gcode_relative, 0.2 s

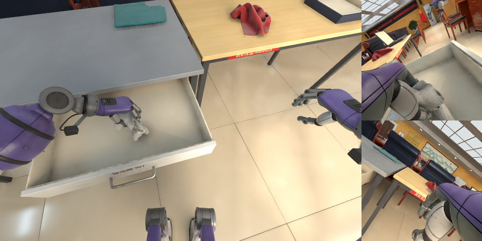R 419 -358 833, 40 8 -91, 90 16 41, 30, tips 15 24 124, 21 69 125, 4 69 125, -12 69 121. L 435 168 736, -1 -24 -97, -45 87 -21, 17, tips 15 -24 126, 21 -56 127, 4 -55 126, -13 -49 122. Base. Head 0 60. Camera 180 0 1191, 50 0 -87, 0 -100 0

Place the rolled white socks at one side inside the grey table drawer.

T2 G91 G1 X1.0 Y-4.0 Z9.8 A1.8 B-1.7 C0.2 S1.7
T2 M100 (index) 0.5 1.3 -0.1
T2 M100 (middle) -0.1 1.4 -0.3
